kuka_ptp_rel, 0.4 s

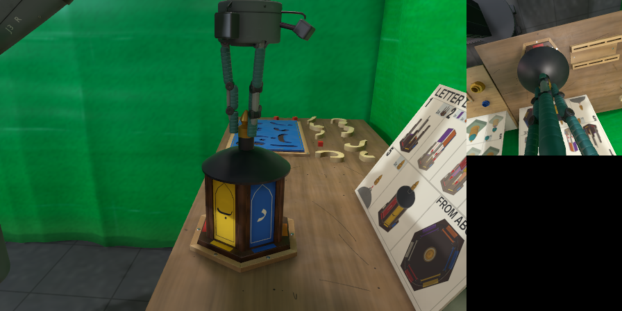R joints -14 78 39 53 -35 108 140, 402 -353 221, -2 2 -100, 85 52 -1, 27. Torso joints 712. Base. Camera -200 -404 383, 93 11 -34, 12 -99 0

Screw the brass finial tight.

PTP_REL {A1 -0.05, A2 -0.02, A3 -0.02, A4 0.03, A5 0.00, A6 -0.01, A7 0.27}
GRIP(42.2)
